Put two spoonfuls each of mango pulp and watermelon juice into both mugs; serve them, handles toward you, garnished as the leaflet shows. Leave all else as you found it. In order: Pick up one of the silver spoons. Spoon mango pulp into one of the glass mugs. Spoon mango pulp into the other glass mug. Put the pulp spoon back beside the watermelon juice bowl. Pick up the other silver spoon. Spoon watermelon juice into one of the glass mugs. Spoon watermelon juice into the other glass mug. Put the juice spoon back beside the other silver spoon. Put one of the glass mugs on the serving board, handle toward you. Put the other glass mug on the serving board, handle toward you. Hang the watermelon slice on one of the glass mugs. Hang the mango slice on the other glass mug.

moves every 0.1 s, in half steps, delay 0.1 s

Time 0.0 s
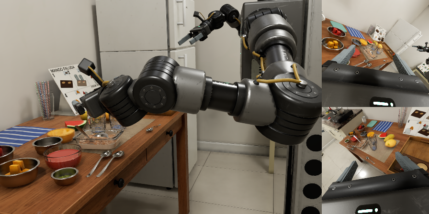C513 R527508634422550462458504591110e627508683 L457530435455507589582462544110e554531379

hold
B500500502
B500500508
B500500516
B501500524
L500500498 B501500532
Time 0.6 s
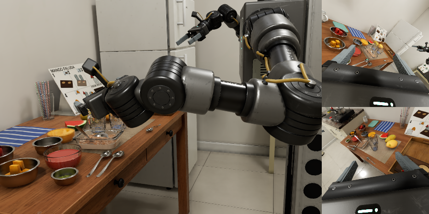C513 R524508631423550460456504590110e623508684 L460530431453507588580462546110e558531378

R499500498 L500500498 B501500539
R499500498 B501500546
L502500499 B501500552
B502500559
B502500565
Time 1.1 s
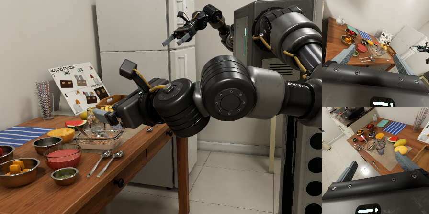C513 R507508617431550448442504581110e599508685 L477530408439507579572462558110e580531373

R498500500 L500500498 B502500569
B502500573
L502500499 B502500578
B502500580
B502500583
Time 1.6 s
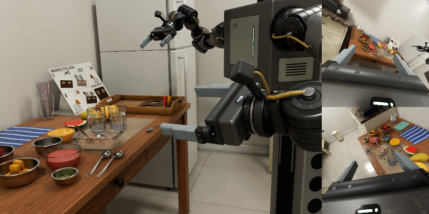C513 R485508588447550431422504563110e557508678 L511530378420507560554462575110e619531372

R500500498 B502500585
B502500586
B502500586
B502500585
B502500584
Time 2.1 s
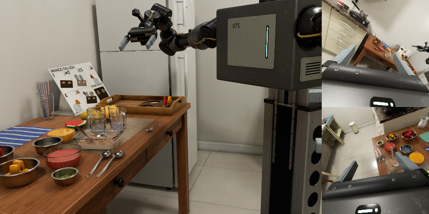C513 R470508548471550418407504536110e511508656 L560530357406507533528462588110e664531384

B503500582
B503500579
B502500576
B501500571
B502500566
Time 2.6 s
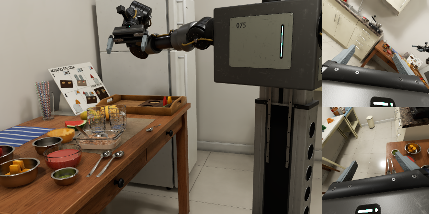C513 R468508508496550413400504507110e475508623 L609530351400507504501462592110e702531407

B502500561
R498500501 L498500500 B502500555
B501500549
B501500541
L498498501 B501500533
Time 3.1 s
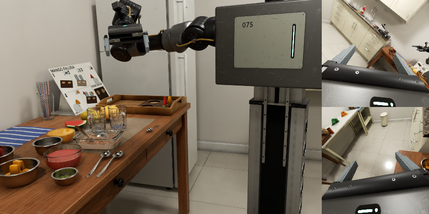C513 R474508480514550414401504487110e456508592 L644530356402507483482462591110e724531431

B501500526
R498500501 B500500519
B500500511
L498500500 B503500504
R500500502 B512500500
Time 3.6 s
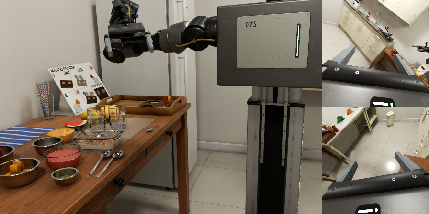C513 R477508471520550416402504479110e451508579 L656530359403507476475462589110e732531442

B526500499
B541500500
B552500501
B557500501
B559500501
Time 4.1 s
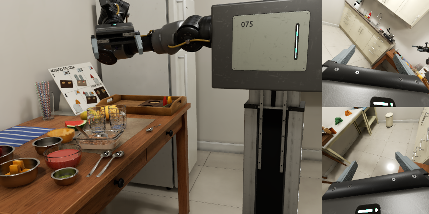C513 R469508454520550416402504479110e444508565 L647530342403507476475462589110e724531428

B554500500
B544500500
B531500500
B515500500
B504500498
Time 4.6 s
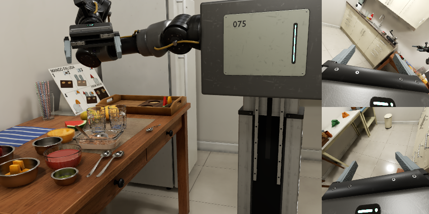C513 R458508433520550416402504479110e433508542 L637530321403507476475462589110e713531405

B500500492
B500500484
B500500476
R497502497 B501500470
Re503494507 L498498501 B502500464
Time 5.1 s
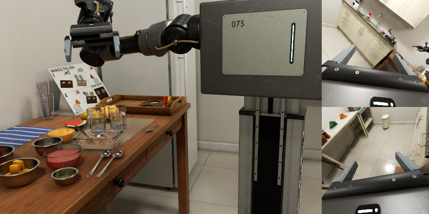C513 R456508439516550415401504484110e434508547 L629530318402507481480462590110e710531399

R501498504 B502500458
B502500452
L499500498 B502500447
B503500441
R500500502 L498500500 B503500436
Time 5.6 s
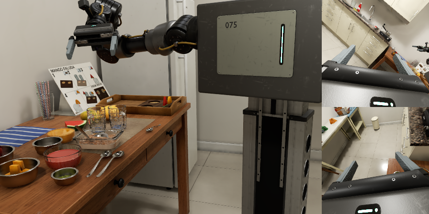C513 R450508461501550413400504501110e446508570 L599530312400507498495462592110e694531379

B503500432
Re505496505 B504500427
R500500502 B504500423
B504500420
B504500418
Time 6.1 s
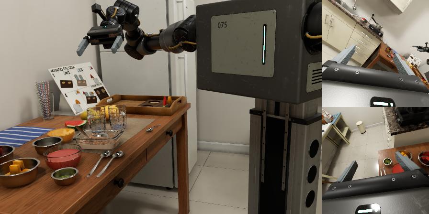C513 R447508495478550416404504527110e472507600 L552530312403507524520462590110e662531352

L500498502 B504500416
B504500413
B504500414
B504500413
L500500500 B504500413
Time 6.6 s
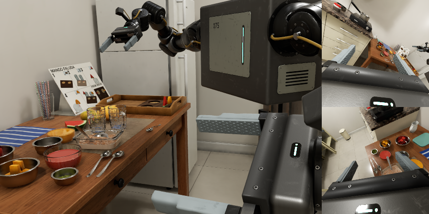C513 R455508535453550427417504556110e511507627 L498530328415507553547462580110e616531332

R502500500 B505500413
B505500414
B504500417
B504500419
B504500422
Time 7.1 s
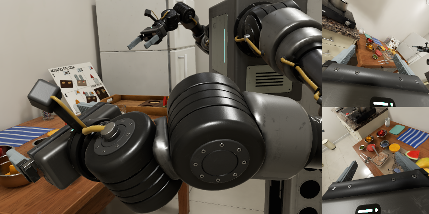C513 R475508570433550445438504579110e558507640 L452530360436507577569462561110e565531327

B504500426
B503500429
B503500433
B503500438
R500500500 L502500499 B503500444
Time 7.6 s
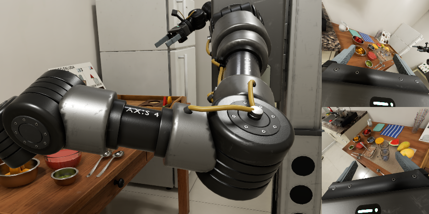C513 R500508593421550465461504592110e599507639 L423530397458507591583462541110e522531336

R498500500 B503500450
B503500456
B502500461
B501500467
R500500498e493504503 B501500475
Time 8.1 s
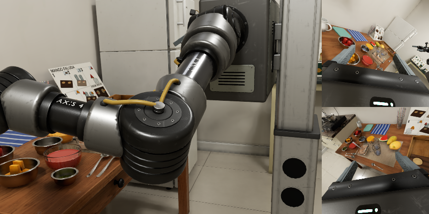C513 R519508604416550478477504597110e626507633 L410530424474507596589462527110e496531348

Re493506503 L501498496 B501500482
R496498499e488506506 L499500496 B501500489
R496500499
hold
hold
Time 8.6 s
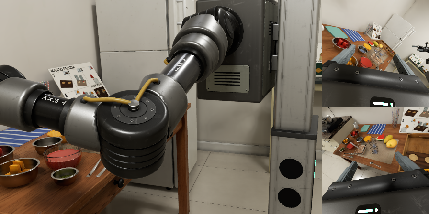C513 R524508607415550483482504598110e633508630 L407530431479507597590462522110e488531353

hold
L502500500
hold
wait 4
R498502501
R493504503498502501500
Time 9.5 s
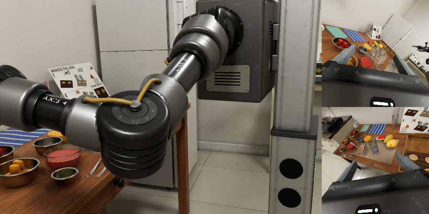C513 R524508606415550482482504598110e632508630 L407530431478507597590462522110e488531353

R491504504495502503500e498512500
R488506506495502503500e491516502
R484506507495502503500e486518505
R482510506493504504500e489518502
R480512506491504504500e489520502
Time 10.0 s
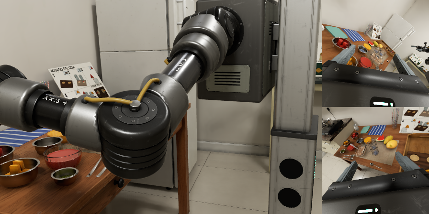C513 R521509607414548482483506598110e631511631 L407530431478507597590462523110e488531353

R476512507491504504500e487522503
R472514506491504504500e480524506
R468516505491504504500e480524506
R466520504491504504500e478526505
R463520502491504504500e476528507
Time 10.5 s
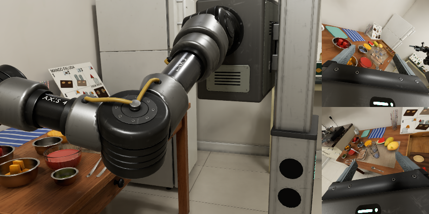C513 R515512609412543481486514598110e627516632 L407530431478507597590462523110e488531353

R459522499491504504500e470528507
R456524496491502504500e463528508
R452526493491502504500e461526507
R449526490491502502500e457524510
R447528488492502500500e450516511
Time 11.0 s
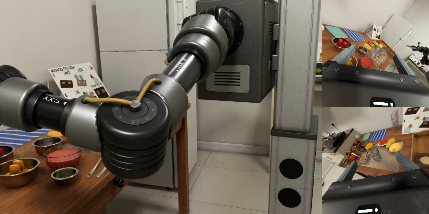C513 R505518608410539480488521597110e619522634 L407530431478507597590462523110e488531353

R444528483492500500500e448516511
R445530479494500499500e448512511
R446530477497500497500e446506512
R448532476e446500510
R448532476501500496500e446496510
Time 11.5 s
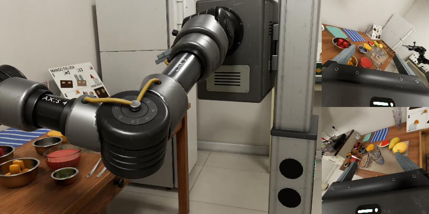C513 R491526604410539478489527596110e606525636 L407530431478507597590462523110e488531353

R451534474503500495500e442494509
R454532475506500493500e444486512
R458534478506500493500e448480511
R462532479508500494500e451478509
R465532482510502492500e451474509
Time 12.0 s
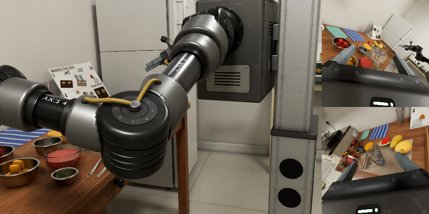C513 R479534598412543479490525596110e592523639 L407530431478507597590462523110e488531353

R468532486512502493500e453474508
R471530491512502493500e457472506
R477530495512502493500e464472506
R480524499514502493500e464472504
R485524503514502493500e469470503
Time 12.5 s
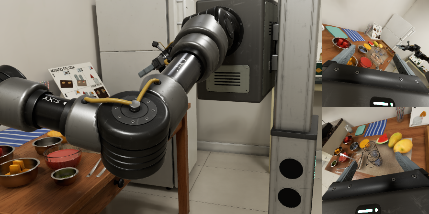C513 R471542595415550485492516598110e581517640 L407530431478507597590462523110e488531353

R488522506514502495500e475470502
R490520508512502494500e479470503
R492516508511502496500e480474499
R494512509509502496500e484476500
R496510507509502496500e485484501
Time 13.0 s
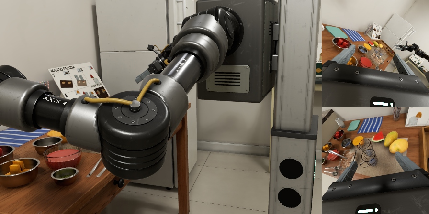C513 R468547596417555492494505600110e575510641 L407530431478507597590462523110e488531353

R496508507507502497500e486488497
R497506505504502499500e494492501
R499504504502502499500e496494501
Re498496501
hold
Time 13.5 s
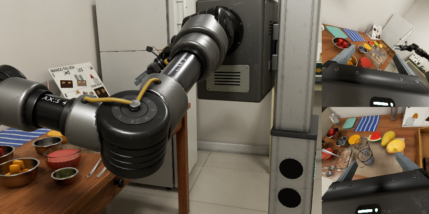C513 R467549597418557496496500600110e572507641 L407530431478507597590462522110e488531353

hold
R500510500500500498494 L512512519493504503460
R500520500501500496500 L525526543486510507460
R500528500501500496500 L538542564479516511460
R500524500501500496500 L548552577474520514460
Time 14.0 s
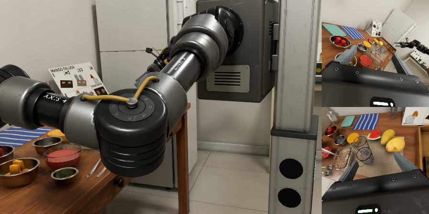C513 R467551597419559497496500600104e572507641 L410533436482512598592466521095e488530353

R502516500 L553556582472522514460
L553558582472524514460
L553558582472524514471e455478518
L553558582472522516500e450496529
L551558582472522516500e449520542
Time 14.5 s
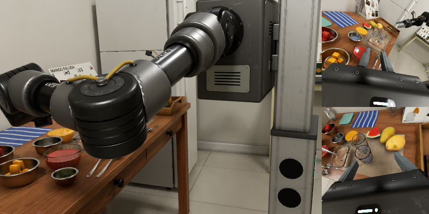C513 R467554598420560497496500600104e571509641 L423547457498534594598481508030e480524355

L549560579472522514500
L548568575472522514500
L546576568472522514500
L542586557474522514500
L537594546476518513500
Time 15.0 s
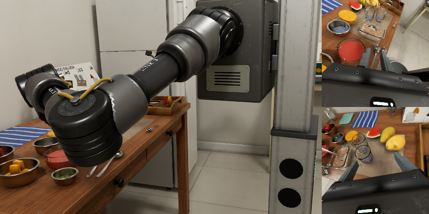C513 R467554598420560497496500600104e571509641 L435564475509555583600494493030e467533368

L529602533479516511500
L523600524482514508500
L517586514484512507500
L512564509488508506500
L507536504
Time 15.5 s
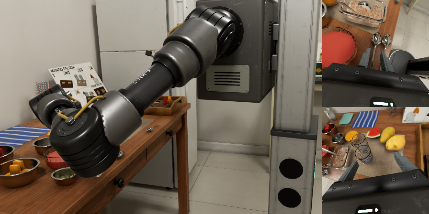C513 R467554598420560497496500600104e571509641 L441587482515568572598499481030e463543380

hold
L500500500
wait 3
L500500500
L500504500
L500508502
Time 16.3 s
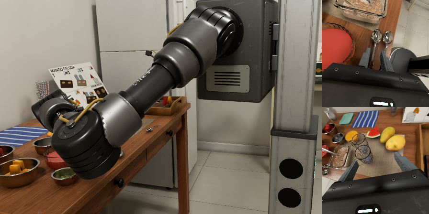C513 R467554598420560497496500600104e571509641 L441590483515569571598500480030e463545382

L500512502
L500512502
L500512502
L501510502
L501512502
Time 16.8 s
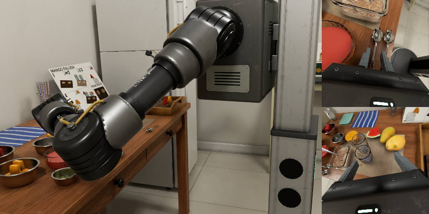C513 R467554598420560497496500600104e571509641 L441593483515569571598500480030e463546382

L500512502
L500512502
L500510502
L500510500
L500512500
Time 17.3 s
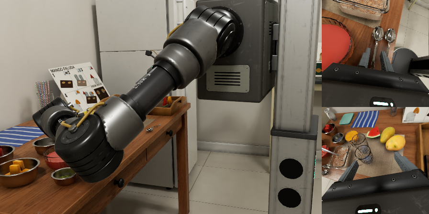C513 R467554598420560497496500600104e571509641 L441596484515569571598500480030e464548383

L500512500
L500512500
L500510500
L500510500
L500510500
